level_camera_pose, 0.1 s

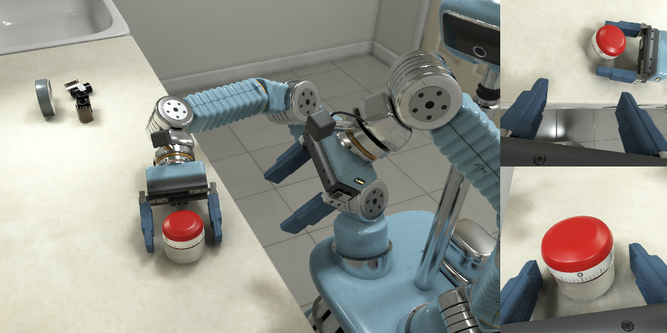R -101 547 526, 18 36 -91, -98 0 -20, 94. L 48 433 489, -66 75 2, -24 -23 94, 74. Camera 1416, 0 61 79, 100 0 0
R475637382518536409402500480094 L512608372434575502476477594074

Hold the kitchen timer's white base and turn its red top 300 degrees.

R474634387518536409402500480094
